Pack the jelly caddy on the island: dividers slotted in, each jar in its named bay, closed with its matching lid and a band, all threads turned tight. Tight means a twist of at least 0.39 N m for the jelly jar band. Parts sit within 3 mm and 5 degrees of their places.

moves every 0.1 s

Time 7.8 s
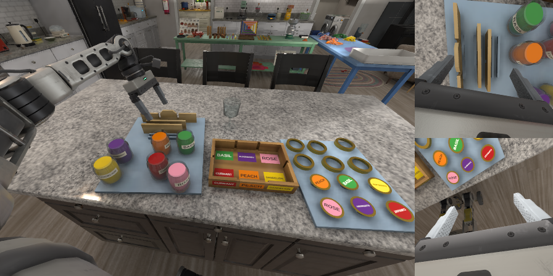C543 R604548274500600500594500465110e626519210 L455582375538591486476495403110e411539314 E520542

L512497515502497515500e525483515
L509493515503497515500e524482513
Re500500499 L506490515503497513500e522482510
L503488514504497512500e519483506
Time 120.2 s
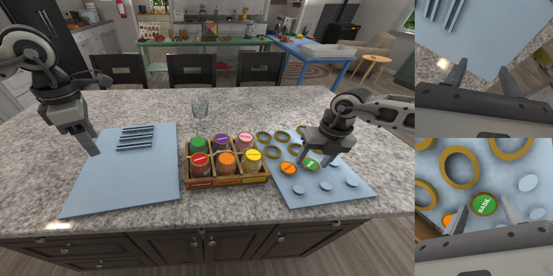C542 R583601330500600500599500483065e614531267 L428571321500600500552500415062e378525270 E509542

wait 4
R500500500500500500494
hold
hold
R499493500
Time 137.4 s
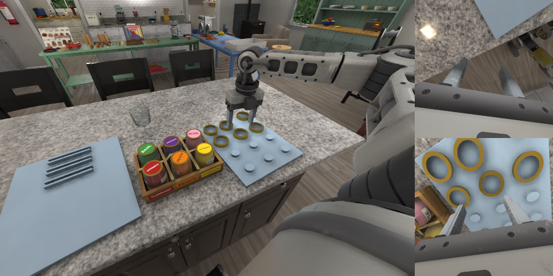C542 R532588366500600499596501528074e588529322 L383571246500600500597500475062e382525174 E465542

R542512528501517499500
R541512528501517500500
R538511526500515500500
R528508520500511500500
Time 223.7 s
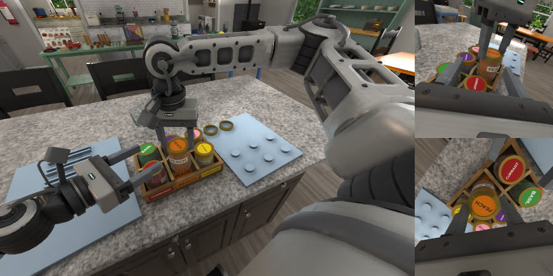C542 R481575324500600500400500504060e552520335 L465572314564514576577500436077e383552216 E465542

R500529500 L449501497
R500520499 L450500498
R500511500 L459499499
L471500499
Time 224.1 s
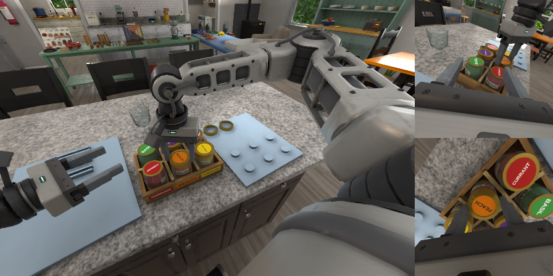C542 R480588324500600500400500506060e551524336 L442573312564514576577500436077e382555204 E465542

R501501500501500500510 L484501500
R501501500500500500508
hold
R500500500500500500500
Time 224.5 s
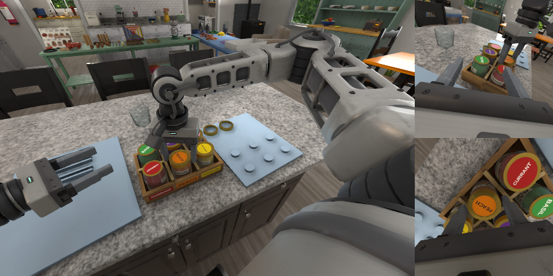C542 R481588324500600500400500506068e551524336 L437573312564514576577500436077e381555202 E465542

L500499500
hold
L500500500
hold
hold
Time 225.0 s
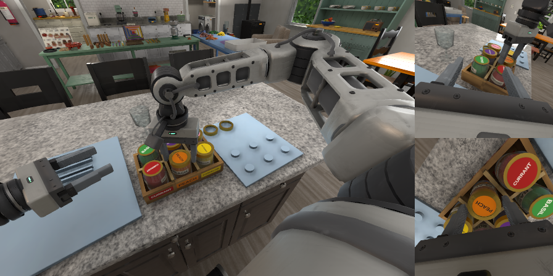C542 R481588324500600500400500506068e551524336 L437573312564514576577500436077e381555202 E465542

R500492501
R502485503500499500506
R508484512500494500500
R514489521500488500500
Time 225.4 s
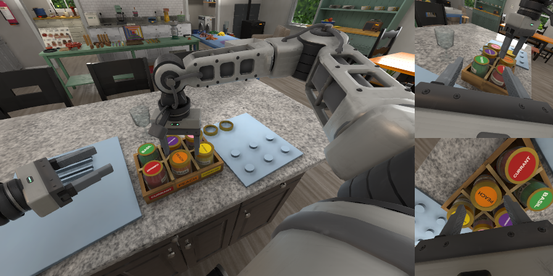C542 R482583326500600500400500502074e554522335 L437573313564514576577500436077e382555202 E465542

R519495529500484500500
R522498533500482500500
R523500535500481500500
R523500535500481500500
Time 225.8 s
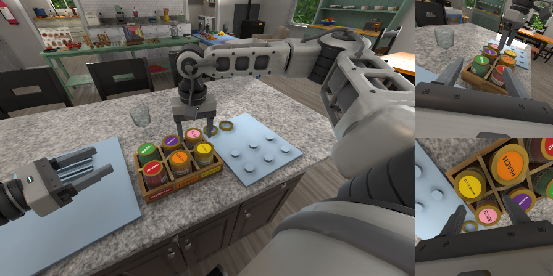C542 R492582342500600500404499473074e563524333 L437573312564514576577500436077e381555202 E465542

R523501535500481500500
R523501535501481500500e515500495
R523502535501481500500
R522503535500480499500
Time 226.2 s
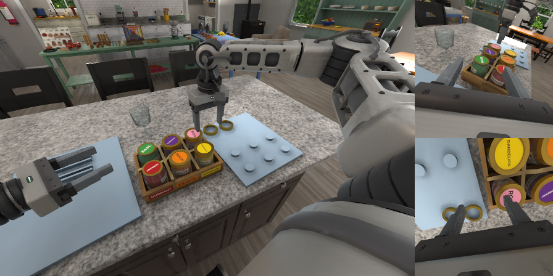C542 R502582357500600500415500447074e570525331 L437572313564514576577500436077e381555202 E465542

R522507534500480499500
R522510533500481500500
R522513532501481500500
R521516532501481500500
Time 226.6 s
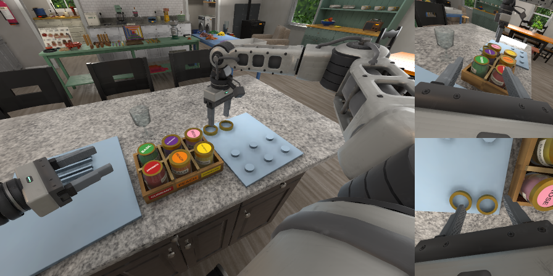C542 R511586369500600500431500428074e572527331 L437572312564514576577500436077e381555202 E465542

R520518531500481500500
R519518530500481500500
R515515524501484500500
R511511517501489500500
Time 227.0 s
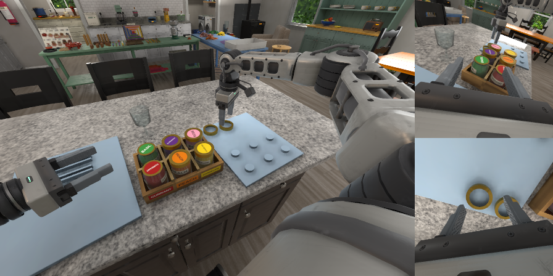C542 R520594383500600500454500411074e570530332 L437572312564514576577500436077e381555202 E465542

R506505509
R502501503500498500500
hold
hold
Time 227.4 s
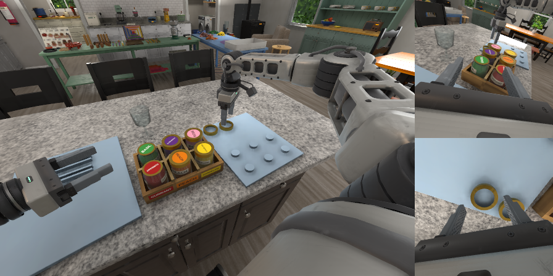C542 R521595384500600500457500410074e569531332 L437572313564514576577500436077e381555202 E465542

R499504499
R499509499
R500516500
R500519500
